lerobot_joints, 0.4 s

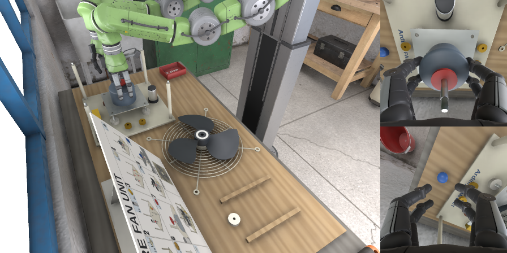R joints -1 40 22 41 133 129 15, 663 -187 96, 0 -1 -100, -49 87 0, 44, tips 18 -30 147, 18 30 147, -18 29 147, -18 -30 147. L joints -19 52 6 46 133 131 60, 654 4 117, 0 0 -100, 1 100 0, 78, tips 19 48 147, 18 -46 147, -18 -46 147, -18 48 147. Torso joints 728. Base. Camera 777 774 630, -34 -63 -69, -88 47 1
{"right_j1.pos": -1.3, "right_j2.pos": 39.5, "right_j3.pos": 22.5, "right_j4.pos": 40.9, "right_j5.pos": 133.2, "right_j6.pos": 129.2, "right_j7.pos": 15.3, "right_grip.pos": 35, "right_thumb_x.pos": 18.4, "right_thumb_y.pos": -30.0, "right_thumb_z.pos": 146.5, "right_index_x.pos": 18.4, "right_index_y.pos": 29.7, "right_index_z.pos": 146.9, "right_middle_x.pos": -18.4, "right_middle_y.pos": 29.5, "right_middle_z.pos": 146.6, "right_ring_x.pos": -18.4, "right_ring_y.pos": -29.9, "right_ring_z.pos": 146.7, "left_j1.pos": -18.7, "left_j2.pos": 52.2, "left_j3.pos": 5.9, "left_j4.pos": 46.0, "left_j5.pos": 132.7, "left_j6.pos": 130.6, "left_j7.pos": 60.5, "left_grip.pos": 62, "left_thumb_x.pos": 19.1, "left_thumb_y.pos": 47.9, "left_thumb_z.pos": 146.9, "left_index_x.pos": 18.4, "left_index_y.pos": -45.9, "left_index_z.pos": 146.8, "left_middle_x.pos": -18.4, "left_middle_y.pos": -46.4, "left_middle_z.pos": 146.8, "left_ring_x.pos": -18.4, "left_ring_y.pos": 48.5, "left_ring_z.pos": 146.6, "t1.pos": 728.2, "forward.pos": 0.0, "left.pos": 0.0, "turn_left.pos": 0.0}

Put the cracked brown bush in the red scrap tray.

{"right_j1.pos": -1.3, "right_j2.pos": 39.1, "right_j3.pos": 22.8, "right_j4.pos": 41.2, "right_j5.pos": 133.0, "right_j6.pos": 129.4, "right_j7.pos": 15.2, "right_grip.pos": 35, "right_thumb_x.pos": 18.4, "right_thumb_y.pos": -29.5, "right_thumb_z.pos": 146.5, "right_index_x.pos": 18.4, "right_index_y.pos": 29.0, "right_index_z.pos": 146.8, "right_middle_x.pos": -18.4, "right_middle_y.pos": 29.8, "right_middle_z.pos": 146.0, "right_ring_x.pos": -18.4, "right_ring_y.pos": -29.3, "right_ring_z.pos": 146.8, "left_j1.pos": -18.8, "left_j2.pos": 52.1, "left_j3.pos": 6.7, "left_j4.pos": 46.2, "left_j5.pos": 131.6, "left_j6.pos": 132.1, "left_j7.pos": 59.7, "left_grip.pos": 50, "left_thumb_x.pos": 18.1, "left_thumb_y.pos": 20.9, "left_thumb_z.pos": 142.9, "left_index_x.pos": 18.4, "left_index_y.pos": -0.9, "left_index_z.pos": 134.8, "left_middle_x.pos": -18.4, "left_middle_y.pos": -1.5, "left_middle_z.pos": 135.7, "left_ring_x.pos": -18.4, "left_ring_y.pos": 0.5, "left_ring_z.pos": 134.6, "t1.pos": 728.6, "forward.pos": 0.0, "left.pos": 0.0, "turn_left.pos": 0.0}
